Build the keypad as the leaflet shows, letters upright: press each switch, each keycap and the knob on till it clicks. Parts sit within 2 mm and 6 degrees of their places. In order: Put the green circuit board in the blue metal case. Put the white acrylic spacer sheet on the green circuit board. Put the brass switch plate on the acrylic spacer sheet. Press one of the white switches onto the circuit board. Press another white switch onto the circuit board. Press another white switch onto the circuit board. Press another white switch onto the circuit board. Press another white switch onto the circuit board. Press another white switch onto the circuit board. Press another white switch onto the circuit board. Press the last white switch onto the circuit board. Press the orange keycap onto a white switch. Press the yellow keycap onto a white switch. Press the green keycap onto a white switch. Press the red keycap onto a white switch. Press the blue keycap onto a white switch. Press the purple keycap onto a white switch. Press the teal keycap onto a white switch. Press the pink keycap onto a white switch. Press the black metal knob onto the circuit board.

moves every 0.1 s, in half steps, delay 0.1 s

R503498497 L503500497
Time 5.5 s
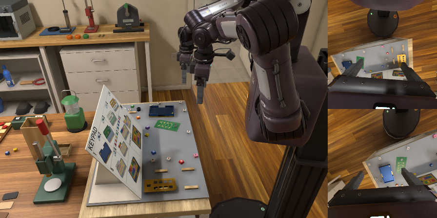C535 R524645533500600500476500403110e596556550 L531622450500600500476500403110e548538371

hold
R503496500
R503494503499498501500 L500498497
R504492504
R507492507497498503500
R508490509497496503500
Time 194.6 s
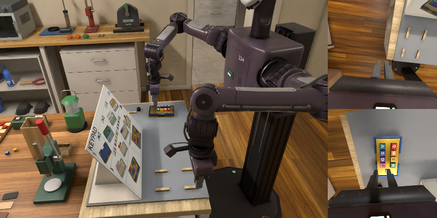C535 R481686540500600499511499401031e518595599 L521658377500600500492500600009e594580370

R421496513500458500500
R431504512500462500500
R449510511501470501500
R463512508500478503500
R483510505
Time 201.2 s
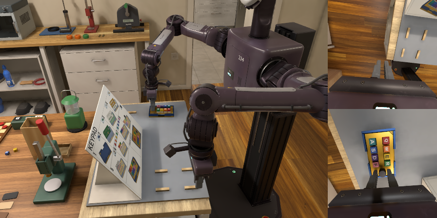C535 R481691535500600500497500400027e516597596 L521658377500600500492500600009e594580370

R501484501
hold
hold
R503498500500498500482
R503498500
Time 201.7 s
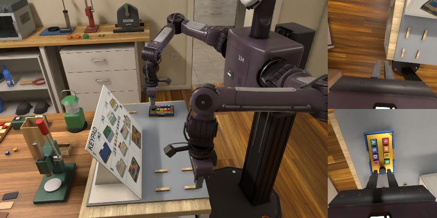C535 R481689535500600500497500400027e516596596 L521658377500600500492500600009e594580370

R501498501500500500500
R501500501
hold
hold
hold
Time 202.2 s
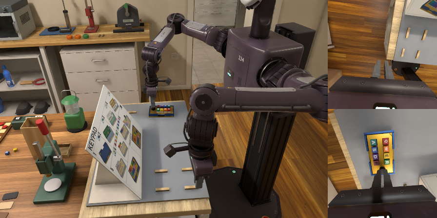C535 R481689535500600500498500400007e516596596 L521658377500600500492500600009e594580370

R501502501
R501508501
R501512501
R501512501
R501518501
R501522501
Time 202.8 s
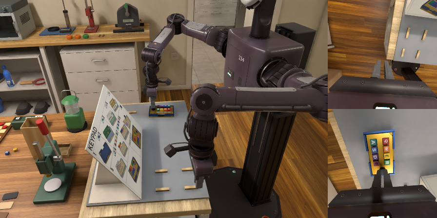C535 R481690535499600500498500400007e515597596 L522658377500600500492500600009e594580370

R501522501
hold
hold
R501508501
R501492501499500499520
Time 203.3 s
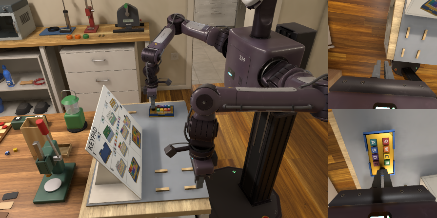C535 R481690535500600500498500400007e515597595 L521658377500600500492500600009e594580370

R504466501
R510438504499500501540e513466507
R520420506499500501540e520446509
R527414507500500500540e523446509
R530424507500500500535e524458510
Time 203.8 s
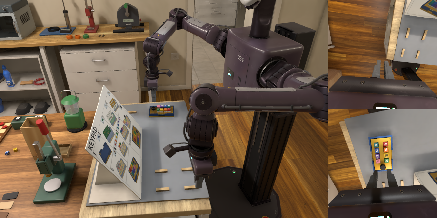C535 R484674536500600499498499400040e520588599 L521658377500600500491500600009e594580370

R528440509e524460507
R524456507e518466502
R517470506501500499500
R510486504
R504496501
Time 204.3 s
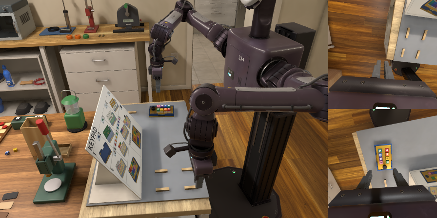C535 R489663538500600500498500400060e525581601 L521658377500600500492500600009e594580370

hold
hold
hold
hold
hold
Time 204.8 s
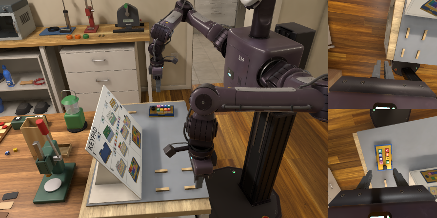C535 R489663538500600500498500400060e525581601 L521658377500600500492500600009e594580370

hold
hold
hold
hold
hold
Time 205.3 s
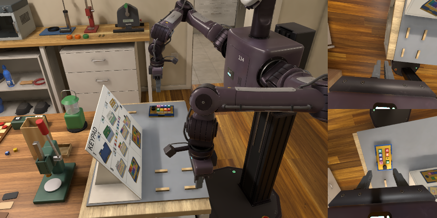C535 R489663538500600500498500400060e525581601 L521658377500600500492500600009e594580370

done
